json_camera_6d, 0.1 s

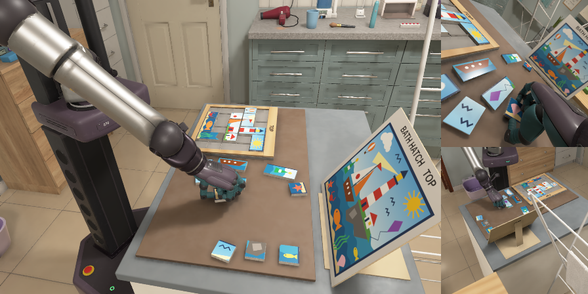R 5 131 794, 6 81 58, 100 -9 3, 22, tips 16 21 106, 17 72 107, 6 44 71, -10 40 63, -21 39 57. Camera 579, -5 -81 -58
{"arm": {"position": [0.005, 0.131, 0.794], "rotation": [-0.072, -0.580, 0.811, 0.996, -0.087, 0.026], "gripper": 0.022, "thumb": [0.016, 0.021, 0.106], "index": [0.017, 0.072, 0.107], "middle": [0.006, 0.044, 0.071], "ring": [-0.010, 0.040, 0.063], "little": [-0.021, 0.039, 0.057]}}

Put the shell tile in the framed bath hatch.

{"arm": {"position": [-0.001, 0.106, 0.794], "rotation": [-0.059, -0.582, 0.811, 0.997, -0.079, 0.016], "gripper": 0.007, "thumb": [0.017, 0.030, 0.104], "index": [0.018, 0.064, 0.104], "middle": [0.006, 0.044, 0.068], "ring": [-0.010, 0.040, 0.061], "little": [-0.020, 0.039, 0.055]}}
